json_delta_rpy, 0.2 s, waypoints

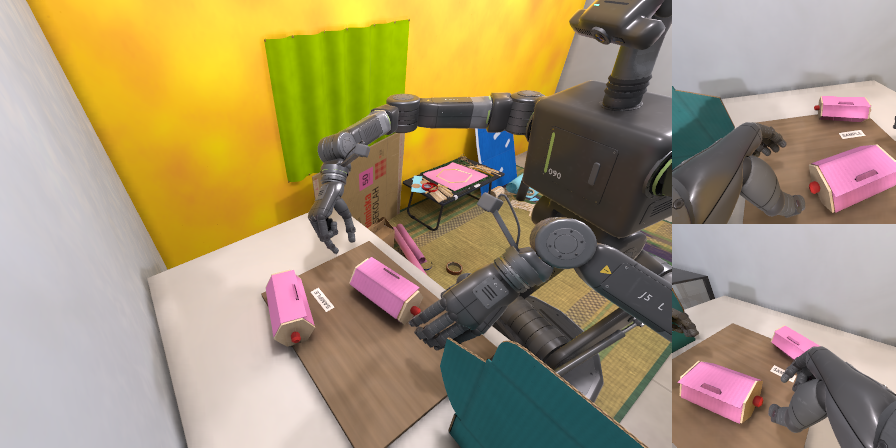R 655 -68 112, -22 48 -85, 91 41 0, 22, tips 15 21 125, 15 72 126, 7 43 74, -10 40 66, -21 39 60. L 570 165 113, 21 -48 -85, -91 -41 0, 74, tips 15 -2 124, 21 -91 125, 4 -91 125, -13 -93 121, -27 -94 108. Base. Camera 820 456 576, -22 -77 -60, -95 32 -6

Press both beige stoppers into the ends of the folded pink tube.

{"right": {"position": {"x": 11.6, "y": 22.1, "z": -55.2}, "rotation": {"roll": 0.5, "pitch": -0.1, "yaw": -0.1}, "grip": 0.23, "thumb": {"thumb_x": 0.7, "thumb_y": 0.5, "thumb_z": -0.5}, "index": {"index_x": -0.1, "index_y": -0.1, "index_z": 0.0}, "middle": {"middle_x": 0.0, "middle_y": 0.1, "middle_z": 0.2}, "ring": {"ring_x": -0.1, "ring_y": 0.3, "ring_z": -1.5}, "little": {"little_x": 0.1, "little_y": 0.1, "little_z": 0.2}}, "left": {"position": {"x": 24.5, "y": -5.5, "z": -56.1}, "rotation": {"roll": 0.0, "pitch": -0.2, "yaw": -0.3}, "thumb": {"thumb_x": -0.2, "thumb_y": 0.0, "thumb_z": 0.0}, "index": {"index_x": -0.1, "index_y": 0.7, "index_z": 0.0}, "middle": {"middle_x": 0.0, "middle_y": -0.2, "middle_z": 0.0}, "ring": {"ring_x": 0.0, "ring_y": 0.2, "ring_z": 0.0}, "little": {"little_x": 0.0, "little_y": -0.1, "little_z": 0.0}}, "base": {"forward": -0.2, "left": -0.4, "turn_left": 0.0}}
